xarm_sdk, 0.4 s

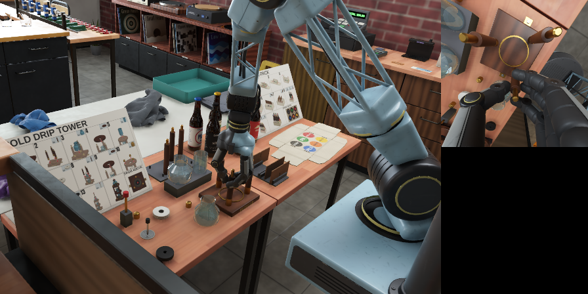R 548 -27 123, 0 0 -100, -90 -44 0, 17, tips 0 -19 176, 30 3 173, 0 21 179, -30 2 172. Base. Camera -95 791 772, 58 -67 -46, -72 -69 10
arm.set_servo_cartesian([547.9, -27.3, 122.6, -179.9, 0.2, -63.6])
arm.set_gripper_position(93)
arm.move_thumb(0.0, -18.8, 175.7)
arm.move_index(30.3, 3.3, 172.8)
arm.move_middle(0.0, 21.1, 178.9)
arm.move_ring(-30.3, 2.2, 172.3)
base.move(0.0, 0.0, 0.0)

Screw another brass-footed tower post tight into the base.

arm.set_servo_cartesian([547.6, -30.6, 122.8, -179.9, 0.1, -63.7])
arm.set_gripper_position(141)
arm.move_thumb(0.0, -24.0, 174.8)
arm.move_index(30.3, 14.3, 174.8)
arm.move_middle(0.0, 27.7, 178.3)
arm.move_ring(-30.3, 13.1, 174.3)
base.move(-0.1, 0.0, 0.0)
